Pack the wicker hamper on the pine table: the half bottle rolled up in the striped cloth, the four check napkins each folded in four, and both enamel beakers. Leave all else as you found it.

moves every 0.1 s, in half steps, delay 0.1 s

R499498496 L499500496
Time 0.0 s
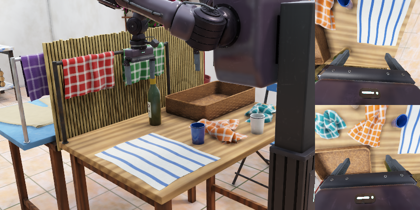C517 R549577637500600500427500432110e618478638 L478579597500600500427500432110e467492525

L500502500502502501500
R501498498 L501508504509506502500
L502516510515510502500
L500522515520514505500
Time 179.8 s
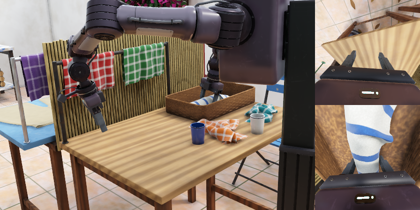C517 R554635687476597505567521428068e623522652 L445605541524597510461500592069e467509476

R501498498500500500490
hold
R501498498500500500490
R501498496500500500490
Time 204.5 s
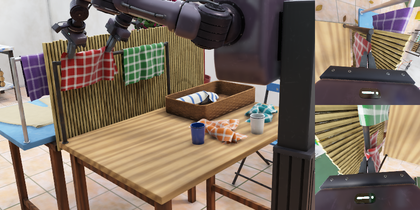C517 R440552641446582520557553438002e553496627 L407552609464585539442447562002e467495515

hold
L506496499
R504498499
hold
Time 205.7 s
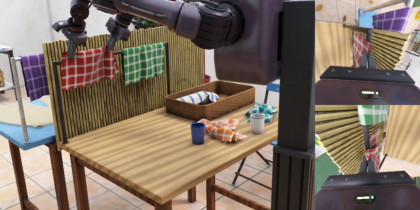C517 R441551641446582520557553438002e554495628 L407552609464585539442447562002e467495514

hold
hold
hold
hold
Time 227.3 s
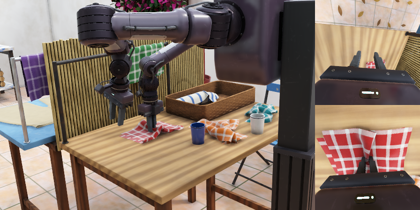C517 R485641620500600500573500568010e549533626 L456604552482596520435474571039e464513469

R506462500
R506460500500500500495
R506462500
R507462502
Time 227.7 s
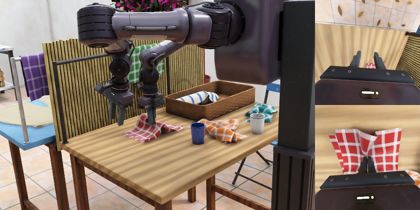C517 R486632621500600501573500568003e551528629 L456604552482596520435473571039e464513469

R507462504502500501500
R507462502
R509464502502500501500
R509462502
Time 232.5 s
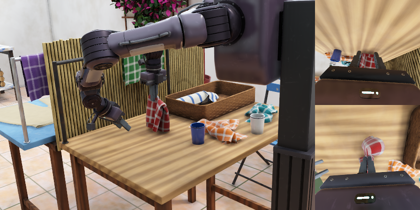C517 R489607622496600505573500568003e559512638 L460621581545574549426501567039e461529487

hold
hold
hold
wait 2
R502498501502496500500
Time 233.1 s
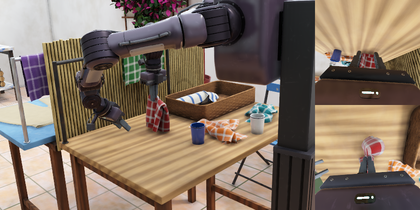C517 R489607622496600505573500568003e559512638 L460621581545574549426501567039e461529487

R501498504502490500500
R500498506504484501500
R498496507506478500500
R496494507506474500500
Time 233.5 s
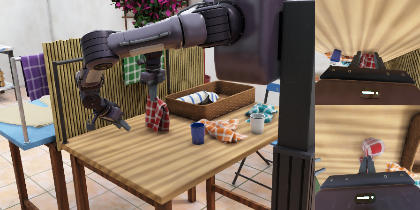C517 R488607623495600507567498575003e559512637 L460621581545574549426501567039e461529487

R496496507506474500500e491484490
R498498507507476502500
R498496509507476502500
R496496509506474500500
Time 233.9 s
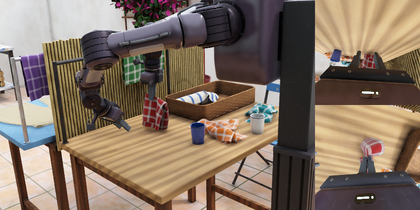C517 R487606625493599511551494586003e558508636 L460621581545574549426501567039e461529487

R496496509506474500500
R496496507506474500500
R496494507506474500500
R496496507506476500500
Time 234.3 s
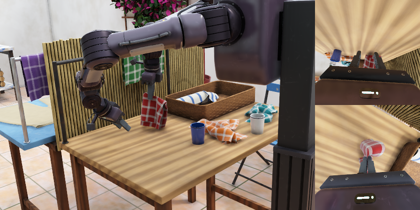C517 R485605627490598514532489594003e558507635 L460621581545574549426501567039e461529487

R498496507506476500500
R496496507506474500500
R496496509506474500500
R496496509506474500500
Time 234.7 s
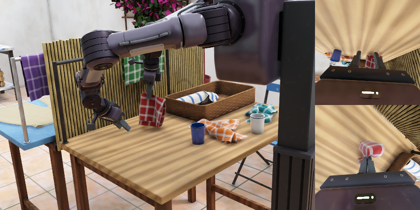C517 R484605629487598517513485598003e557505635 L460621581545574549426501567039e461529487

R496496507506474500500
R498496507506476500500
R498498507506476500500
R496498507508476500500
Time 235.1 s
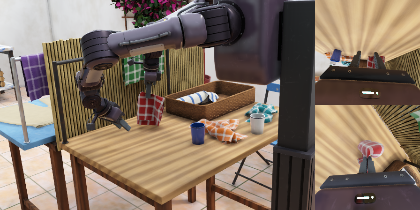C517 R482604630484597519494480598003e558503634 L460621581545574549426501567039e461529487

R496498507510476499500
R496500507510476499500
R496500509510476499500
R496500509510476499500
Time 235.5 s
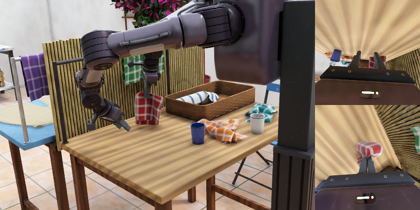C517 R481605632481595523476473593003e557502634 L460621581545574549426501567039e461529487

R496500507510476499500
R496500507510476499500
R496500507510476499500e497516503
R498502507512476499500e502524510
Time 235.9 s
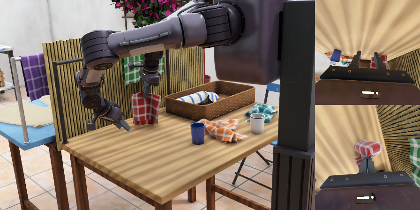C517 R479605634477594527459466584003e557500633 L460621581545574549426501567039e461529487

R498502509512476499500e502520508
R496500507510478499500e499512502
R496500507510480498500
R499500504506488499500
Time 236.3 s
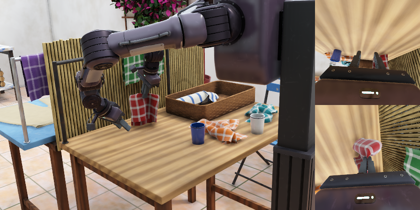C517 R477606636473592530444460573003e558504635 L460621581545574549426501567039e461529487

hold
hold
hold
hold
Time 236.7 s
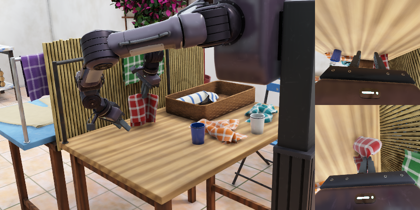C517 R477606636472591531442459570003e557503634 L460621581545574549426501567039e461529487

hold
R502498501502494500500
R500500502504490501500e499512502
R504504499
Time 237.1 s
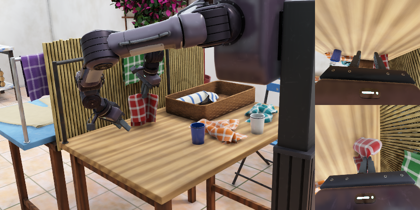C517 R477606636472591531440458568003e557503634 L460621581545574549426501567039e461529487

R507510496502498501500e501520506
R511516493503500503500
R513522488503500503500
R515522486505500503500
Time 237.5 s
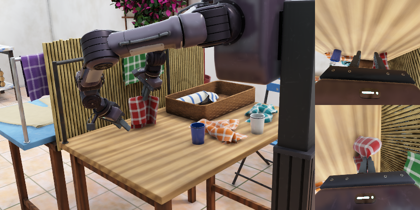C517 R478609635470590532439456566003e558506636 L460621581545574549426501567039e461529487

R517524485505500503500
R517522485503500503500
R517522485503500503500
R519520485503500503500
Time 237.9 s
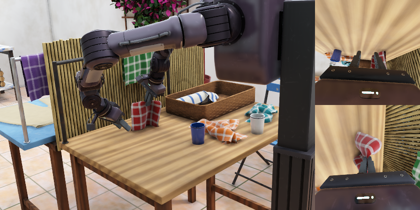C517 R481614632468588535440452565003e558509636 L460621581545574549426501567039e461529487

R520520482
R518518483503500503500
R518520481
R520520482503500503500
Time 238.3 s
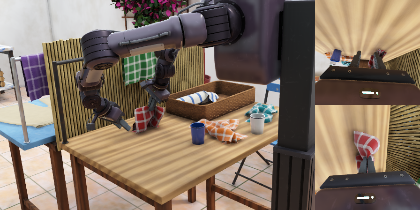C517 R484619628466587537441450564003e557512636 L460621581545574549426501567039e461529487

R520520482
R520518482502500501500
R518518483503500503500
R518520483503500503500
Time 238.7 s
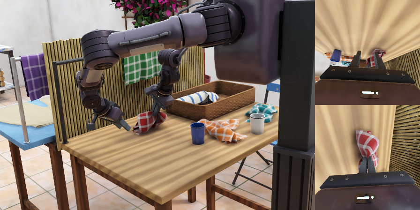C517 R488624624465585538442448563003e556515635 L460621581545574549426501567039e461529487

R518520483503500503500
R520520482e500526500
R520518482502500501500e506536507
R518518483503500503500e504534501
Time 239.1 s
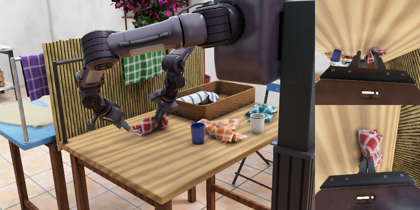C517 R492628620463584540443446562003e556519635 L460622581545574549426501567039e461530487

R518518483503500503500
R520520482503500503500
R520520482
R518518483503500503500
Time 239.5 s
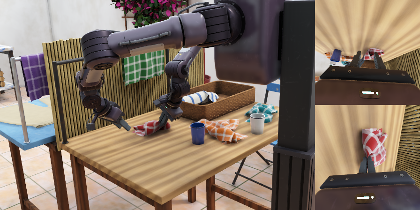C517 R496633616461582542444443561003e556525634 L460621581545574549426501567039e461529487

R516518483
R515514486502500501500
R510508491
R507504496
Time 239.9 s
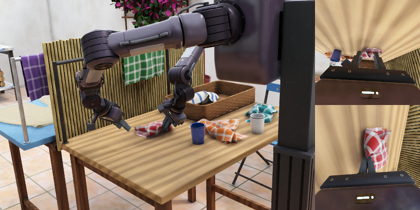C517 R498637613460581543445441560003e554528633 L460621581545574549426501567039e461529487

hold
hold
hold
hold
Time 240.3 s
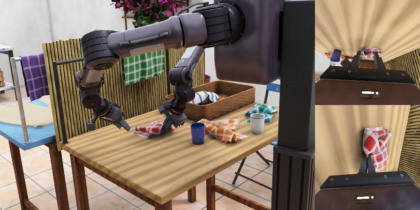C517 R499637613460581543445441560003e554529632 L460621581545574549426501567039e461529487

hold
hold
hold
hold
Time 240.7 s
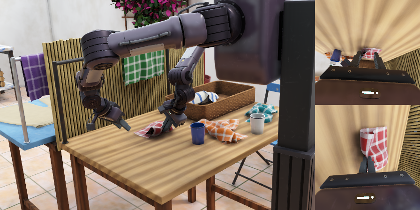C517 R499637613460581543445441560003e554529632 L460621581545574549426501567039e461529487

hold
hold
R499492504
R494482510498498499500
R488470518
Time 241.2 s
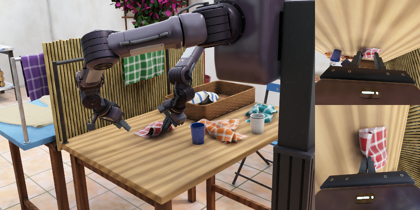C517 R498636613460581543445441560003e554529633 L460621581545574549426501567039e461529487

R484462525497500497500
R480458528495500495500
R480456528495500497500
R484454527497500497500
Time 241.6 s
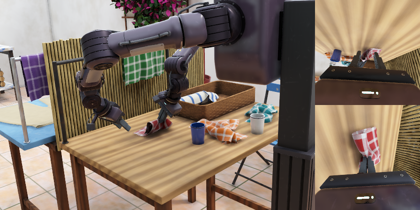C517 R494628619462584540443445561003e557522636 L460621581545574549426501567039e461529487

R488454526497500497500
R490452525497500497500
R492450525497500497500
R494450524495500497500
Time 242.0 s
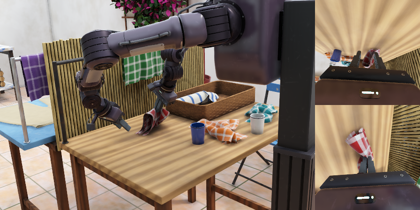C517 R491617624465585538442448562003e560515639 L460621581545574549426501567039e461529487

R496450524495500497500
R498450523497500497500
R498450523497500497500
R497448521497500497500
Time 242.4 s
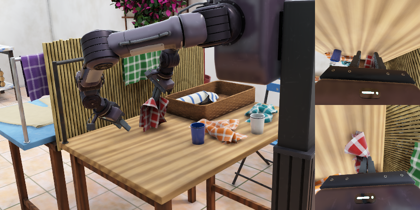C517 R489606630467588535440452564003e565508641 L460621581545574549426501567039e461529487

R498450523497500497500
R500452525497500497500
R507456527497500497500
R514460529
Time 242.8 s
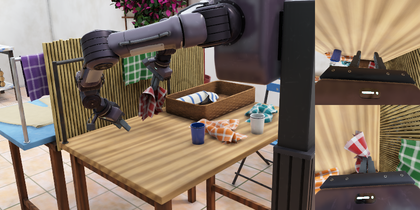C517 R488596635469589533439455565003e569503643 L460621581545574549426501567039e461529487

R521464532
R529472534e536480511
R534474537e540482512
R537476538500500498500
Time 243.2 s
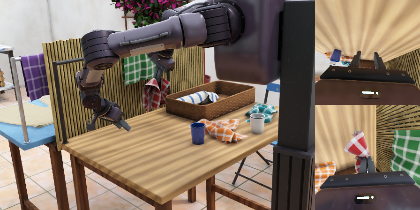C517 R493589643469589532439455565003e577498645 L460621581545574549426501567039e461529487

R537478540
R537478538
R537478538
R537478538
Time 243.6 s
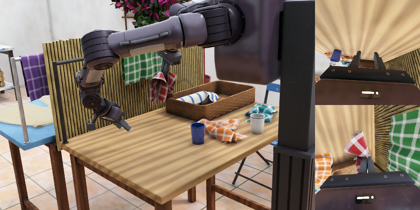C517 R501584651470590532438456565003e587496648 L460621581545574549426501567039e461529487

R539482538
R539486539
R539490539
R537494540 L502498500
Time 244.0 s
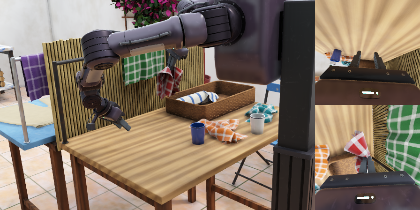C517 R509580660470590532438456565003e599496651 L460621581545574549426501567039e461529487

R537498540
R540500541498500500500
R540500541
R539500539e531504498
